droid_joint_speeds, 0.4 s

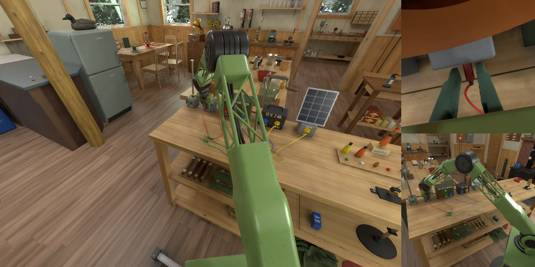R joints -5 46 81 -22 37 53, 1058 39 921, 32 -20 -93, -53 -85 0, 26. Torso joints 568. Base. Head -6 38. Camera 27 186 1502, 78 -8 -62, -10 -100 0

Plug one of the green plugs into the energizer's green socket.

[-0.02, -0.25, 0.39, 0.11, -0.24, -0.44, 0.75, 0.000, 0.000, 0.000, 0.000, 0.00, 0.00]
